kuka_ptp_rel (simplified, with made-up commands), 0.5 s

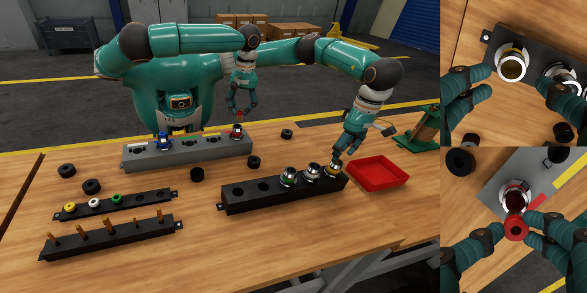R joints 143 12 -78 76 -63 89 46, 346 198 171, 0 0 -100, -67 -74 0, 16, tips 0 -16 145, 12 17 146, -12 17 147. L joints 124 74 -97 57 -70 93 -61, 602 428 145, -1 0 -100, 35 -94 0, 42, tips 0 30 146, 12 -29 146, -12 -29 147. Torso joints 408. Base. Camera 969 -61 549, -74 22 -63, 26 96 3

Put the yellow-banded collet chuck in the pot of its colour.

R: PTP_REL {A1 -1.72, A2 0.22, A3 -0.89, A4 0.36, A5 -0.39, A6 -0.38, A7 -0.70}
R: GRIP(1.5)
L: PTP_REL {A1 -1.60, A2 0.47, A3 0.06, A4 1.49, A5 -0.07, A6 -1.85, A7 0.53}
L: GRIP(41.7)
